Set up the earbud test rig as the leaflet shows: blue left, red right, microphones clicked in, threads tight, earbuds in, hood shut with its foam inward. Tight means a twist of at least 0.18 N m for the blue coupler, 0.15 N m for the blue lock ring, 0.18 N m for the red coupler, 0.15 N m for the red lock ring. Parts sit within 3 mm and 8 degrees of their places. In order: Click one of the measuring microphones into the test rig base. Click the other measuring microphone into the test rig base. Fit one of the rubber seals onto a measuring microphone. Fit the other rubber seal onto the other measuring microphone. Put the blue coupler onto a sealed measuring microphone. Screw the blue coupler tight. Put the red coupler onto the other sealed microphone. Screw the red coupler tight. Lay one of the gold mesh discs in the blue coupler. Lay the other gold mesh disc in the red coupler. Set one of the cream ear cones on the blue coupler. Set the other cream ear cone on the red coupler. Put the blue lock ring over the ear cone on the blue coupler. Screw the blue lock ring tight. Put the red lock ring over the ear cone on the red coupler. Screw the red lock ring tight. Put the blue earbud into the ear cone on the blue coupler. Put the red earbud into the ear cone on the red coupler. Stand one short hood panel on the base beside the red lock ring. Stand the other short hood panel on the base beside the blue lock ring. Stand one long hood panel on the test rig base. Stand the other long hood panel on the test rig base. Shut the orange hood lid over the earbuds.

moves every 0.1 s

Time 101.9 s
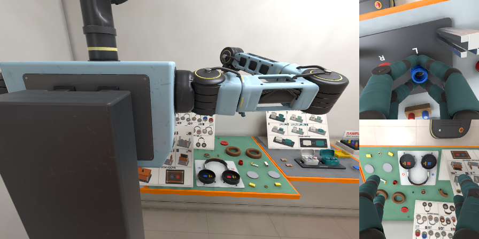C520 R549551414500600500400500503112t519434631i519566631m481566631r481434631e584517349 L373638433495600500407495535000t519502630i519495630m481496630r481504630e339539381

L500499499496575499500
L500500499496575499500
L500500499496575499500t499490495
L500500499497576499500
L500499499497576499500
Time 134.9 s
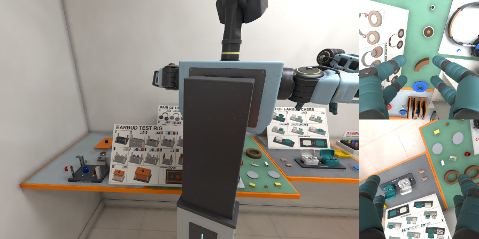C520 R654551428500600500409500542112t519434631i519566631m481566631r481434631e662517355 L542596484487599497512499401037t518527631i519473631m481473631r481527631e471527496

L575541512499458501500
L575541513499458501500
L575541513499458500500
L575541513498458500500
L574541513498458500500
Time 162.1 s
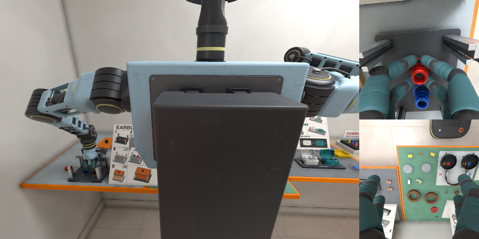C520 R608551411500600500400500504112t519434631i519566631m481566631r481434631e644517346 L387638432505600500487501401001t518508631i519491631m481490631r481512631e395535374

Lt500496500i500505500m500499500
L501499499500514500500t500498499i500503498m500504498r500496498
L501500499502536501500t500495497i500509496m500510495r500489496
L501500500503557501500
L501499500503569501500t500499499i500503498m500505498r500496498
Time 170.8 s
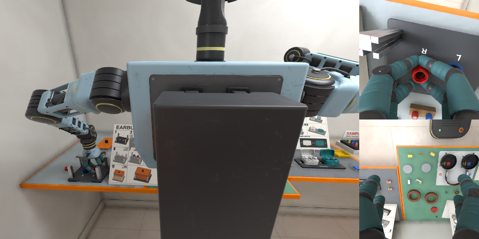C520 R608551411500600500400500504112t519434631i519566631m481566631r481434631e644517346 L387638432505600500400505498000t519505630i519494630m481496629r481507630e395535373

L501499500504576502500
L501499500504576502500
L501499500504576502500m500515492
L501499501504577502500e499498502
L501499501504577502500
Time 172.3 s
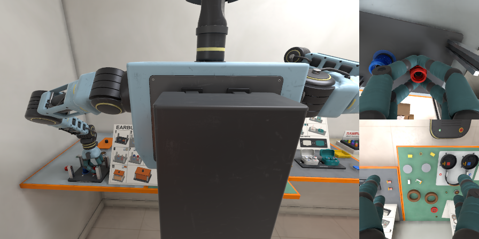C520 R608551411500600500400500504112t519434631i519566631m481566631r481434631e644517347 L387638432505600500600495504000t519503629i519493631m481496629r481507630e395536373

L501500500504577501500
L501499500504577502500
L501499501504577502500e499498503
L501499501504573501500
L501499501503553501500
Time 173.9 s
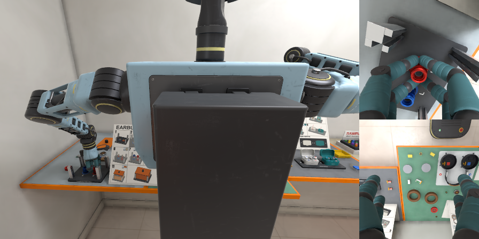C520 R608551411500600500400500504112t519434631i519566631m481566631r481434631e644517347 L387638432505600500531498405000t519508630i519492631m481493630r481509630e395535373

L502499501498453499500t500504501m500493502
L502500500497435499500m500495501
L501500500497427499500
L501500499497425499500m500498500
L500499499497424499500
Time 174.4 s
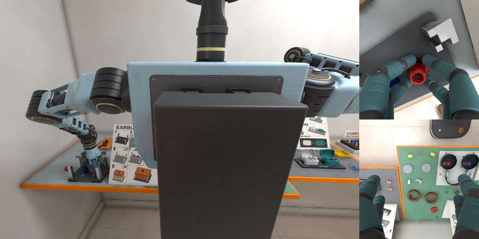C520 R608551411500600500400500504112t519434631i519566631m481566631r481434631e644517347 L387638433505600500589495455008t519512631i519488631m481485632r481511631e395535373

L501499499497424499500m500501500
L501499499496424499500m500502500
L501499499496424499500
L501499499497424499500m500502500
L501499501497423499500
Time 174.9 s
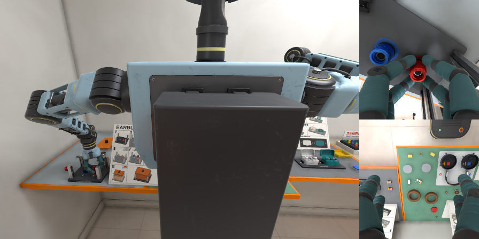C520 R608551411500600500400500504112t519434631i519566631m481566631r481434631e644517347 L387638432505600500584496554008t519512631i519488631m481487631r481512631e395536373

L501500500497423498500
L501500499496424498500e500498503
L501499499496424498500
L500498500496424499500
L500499500496424499500
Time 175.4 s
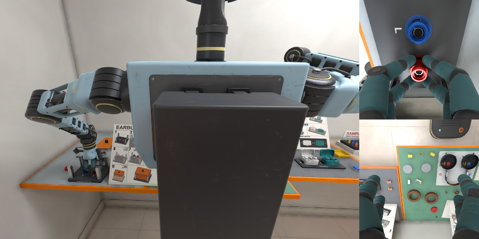C520 R608551411500600500400500504112t519434631i519566631m481566631r481434631e644517346 L387638432505600500496500600008t519512631i519488631m481488631r481511631e395535373

L501500499496424499500i500501500
L501500499497423499500
L501499499497423499500
L501499499497423498500
L501499499496424498500
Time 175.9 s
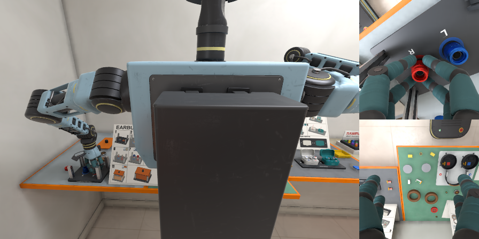C520 R608551411500600500400500504112t519434631i519566631m481566631r481434631e644517346 L387638432505600500412504547008t519513631i519489631m481488631r481512631e394535373

L501499500496424498500i500499500
L501499500496424499500
L501499500497424499500i500499500
L501499499497424499500e498498504
L500499500497424498500m500499500
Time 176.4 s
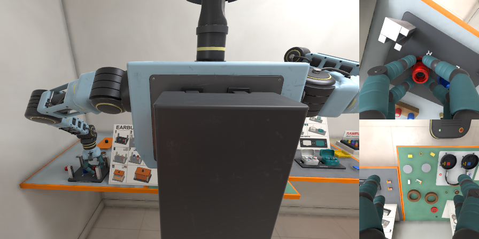C520 R608551411500600500400500504112t519434631i519566631m481566631r481434631e644517347 L387638432505600500414504448008t519512631i519488631m481489631r481512631e395535373

L500500500496423498500
L501500499497427498500
L501499499498446499500
hold
hold
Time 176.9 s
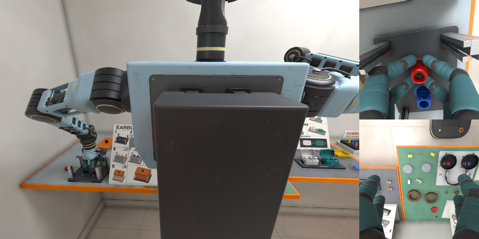C520 R608551411500600500400500504112t519434631i519566631m481566631r481434631e644517347 L387638432505600500483501401008t519512631i519488631m481488631r481512631e395534374

hold
hold
hold
Lt500494500i500505500m500505500
hold
L501499499500501500500t500494500i500505500m500505500
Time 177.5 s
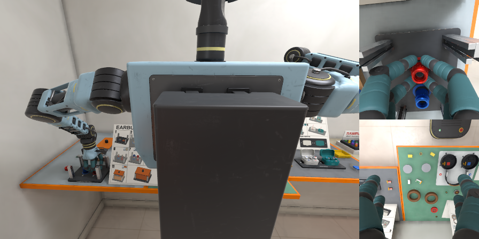C520 R608551411500600500400500504112t519434631i519566631m481566631r481434631e644517346 L387638432505600500486501401001t519508631i519491631m481490632r481512631e395534374

L501499499500506500500t500496500i500505500m500500499
L501499499501525501500t500497498i500504498m500506497r500495498
L501500499502547501500t500493496i500511494m500512494r500488495
L501500499503564501500t500498498i500504497m500506498r500495498
L502499500503572501500t500496498i500506497m500506498r500495498
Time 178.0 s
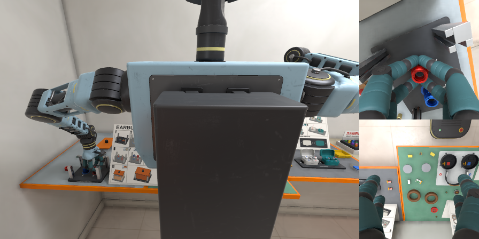C520 R608551411500600500400500504112t519434631i519566631m481566631r481434631e644517346 L387638432505600500450503414000t519505630i519493630m481495630r481508629e395535374

L502499500503575501500t500491496i500513493m500512494r500489495
L502499500504576502500t500488494i500518490m500516491r500484492
L502499499504576502500i500518491
L502498500504576502500m500514492
L501498500504576502500
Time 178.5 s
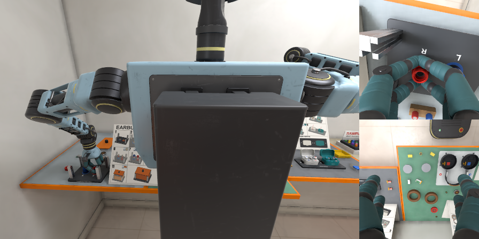C520 R608551411500600500400500504112t519434631i519566631m481566631r481434631e644517346 L387638432505600500400505498000t519503629i519496629m481497629r481508629e395535373

L501499500504576502500
L500499500504577502500
L500499500503577502500
L500499501503577502500
L501499501503576501500e500498503
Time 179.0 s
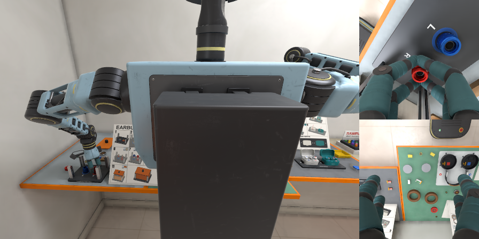C520 R608551411500600500400500504112t519434631i519566631m481566631r481434631e644517347 L387638432505600500448503586000t520502629i519494631m481497629r481508629e395535373

L501499501504576501500
L501499501504576501500
L502499501504576501500i500518490
L502499501504576502500
L502499500504576502500
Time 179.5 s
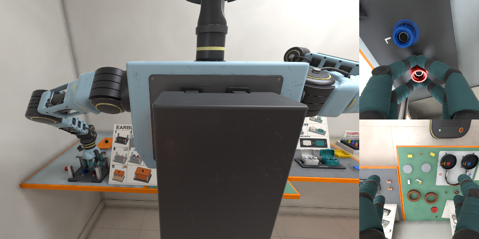C520 R608551411500600500400500504112t519434631i519566631m481566631r481434631e644517347 L387638432505600500547498588000t519502629i519492631m481497629r481508629e395535373

L502500500504577501500
L502499500504577501500
L502500500504577501500
L502499500504576501500
L501499500504576501500
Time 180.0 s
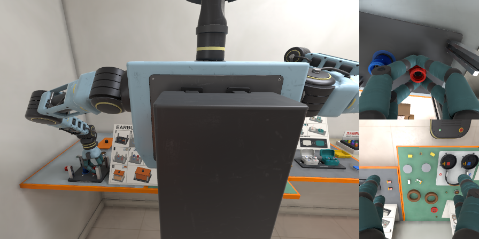C520 R608551411500600500400500504112t519434631i519566631m481566631r481434631e644517346 L387638432505600500600495504000t519502629i519492631m481497629r481508629e395536373

L500499500504576502500m500514492
L500500500504576502500
L500500500504576502500
L501500501504573501500
L501499501502554501500e499498503
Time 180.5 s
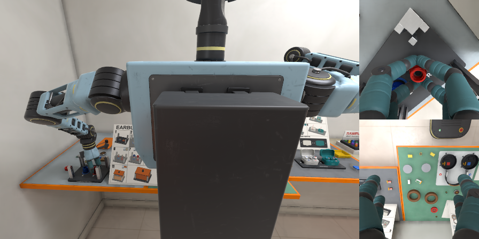C520 R608551411500600500400500504112t519434631i519566631m481566631r481434631e644517347 L387638432505600500555497416000t519502629i519492631m481497629r481508629e395536372

hold
hold
hold
L502499501501501500500
hold
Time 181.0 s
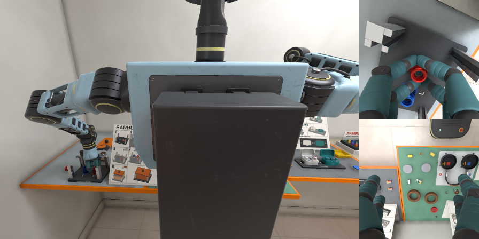C520 R608551411500600500400500504112t519434631i519566631m481566631r481434631e644517347 L387638432505600500530498405000t519502629i519492631m481497629r481508629e394535373

hold
hold
Lt499493497i500518491m500512494r500486494
L502499501500499500500t499500499i500509495m500504498r500493497
L502499501500498500500t499507502i500500499m500494502r500501501
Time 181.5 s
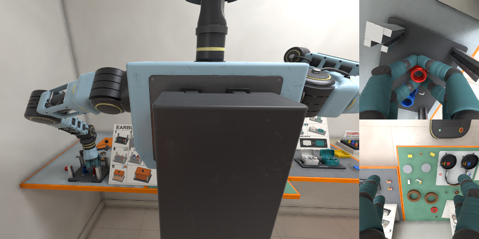C520 R608551411500600500400500504112t519434631i519566631m481566631r481434631e644517347 L387638432505600500530499405000t519504629i519492631m481497629r481508630e394535373

L502499501500494500500t500509502i500496500m500491502r500504502
L502499501499475499500m500491502r500504501
L502499501498453499500m500492502
L501500501497435499500m500494501
L501500500497427499500m500496501
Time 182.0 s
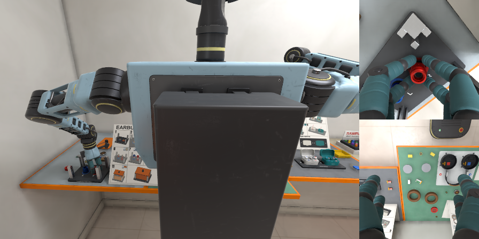C520 R608551411500600500400500504112t519434631i519566631m481566631r481434631e644517347 L387638433505600500571496430007t519512631i519488631m481486632r481512631e395535373

L501500499497424499500
L501499499497424499500
L501499499497424498500m500501500
L501499499496424498500m500503499
L500499499496424498500
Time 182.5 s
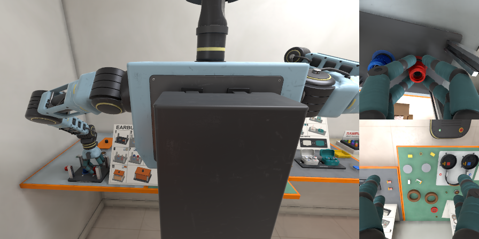C520 R608551411500600500400500504112t519434631i519566631m481566631r481434631e644517346 L387638432505600500597495525007t519511631i519488631m481486632r481512631e395536373

L501500499496424499500
L501499500496423499500
L501500500496423499500
L501499499496423499500e499497503
L501499499497424499500
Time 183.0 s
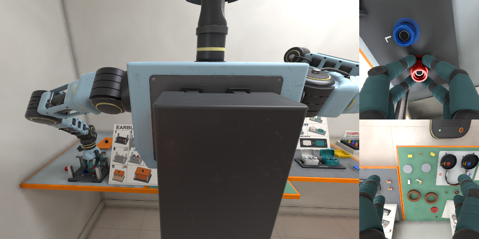C520 R608551411500600500400500504112t519434631i519566631m481566631r481434631e644517347 L387638432505600500527499596008t519512631i519488631m481488631r481511631e394536373

L500498501497424499500
L500499500496424499500i500500499
L500499500496424498500
L502500500496424498500
L501499499497424499500
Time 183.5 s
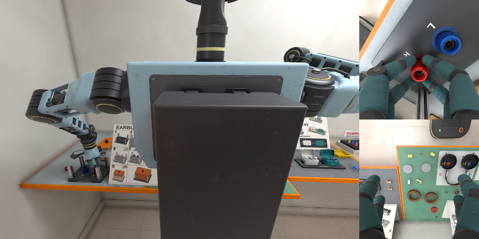C520 R608551411500600500400500504112t519434631i519566631m481566631r481434631e644517347 L387638433505600500431504572008t519512631i519488631m481488631r481512631e395535374

L501499499497424499500
L501499499497423499500i500500501
L501500500496423498500
L501499499496423498500
L501499499496424498500
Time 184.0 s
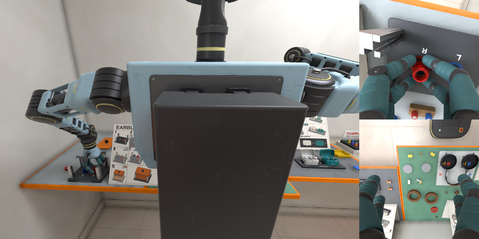C520 R608551411500600500400500504112t519434631i519566631m481566631r481434631e644517347 L387638432505600500403505477008t519512631i519488631m481488631r481512631e395535373

L501499499497424499500
L501499501497424499500
L501500500496424499500e499498504
L501500499497427498500
L501499499498447499500
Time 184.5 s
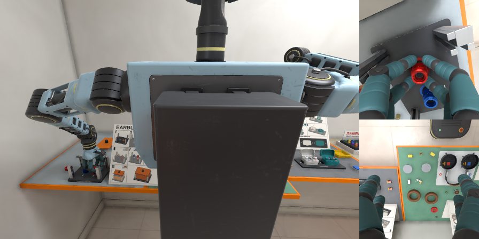C520 R608551411500600500400500504112t519434631i519566631m481566631r481434631e644517347 L387638432505600500469502405006t519512631i519489631m481488631r481512631e395535374

L500498500499469499500i500499500
hold
Lr500499501
L501500499500499500500
hold
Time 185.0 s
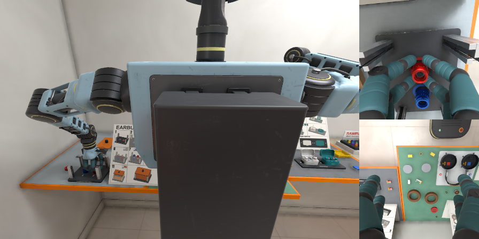C520 R608551411500600500400500504112t519434631i519566631m481566631r481434631e644517347 L387638432505600500487501401007t519512631i519488631m481488631r481512632e395534374

Lr500499500
hold
Lt500495500i500505500m500505500r500498499
hold
L501499500500501500500t500495500i500505500m500502500
L501499500500502500500t500499499i500502499m500502499r500497499
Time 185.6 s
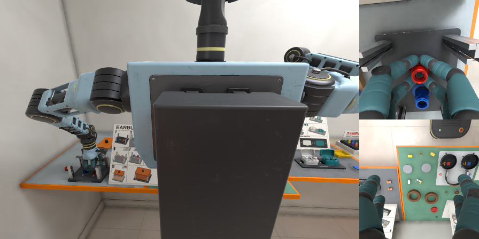C520 R608551411500600500400500504112t519434631i519566631m481566631r481434631e644517347 L387638432505600500486501401000t519507631i519492631m481490632r481512632e395534374

L501499499501514501500t500497498i500506497m500507497r500492497
L501499499502536501500t500493496i500512494m500514494r500485494
L501499499503556501500t500489494i500517490m500519490r500479490
L502499500503569501500t500495498i500508496m500509496r500491496
L502499500503574501500t499492497i500513494m500512494r500488494
